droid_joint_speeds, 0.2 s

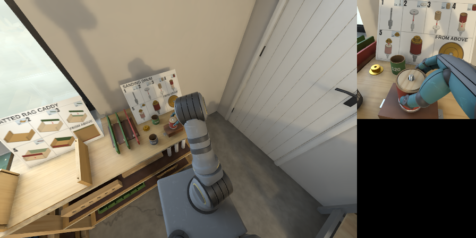R joints -11 39 -36 116 -77 -63 97, 500 7 106, 0 67 -74, 100 2 2, 48, tips 13 8 104, 20 68 105, 6 69 105. Torso joints 539. Base. Camera 13 134 726, 61 -20 -77, -32 -95 0

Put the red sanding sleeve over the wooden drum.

[0.03, 0.02, 0.00, -0.05, -0.05, -0.04, 0.01, 0.58, 0.002, -0.043, 0.010, 0.005, 0.026, 0.004, 0.000, 0.021, 0.009, 0.000, 0.000, 0.000, 0.00]
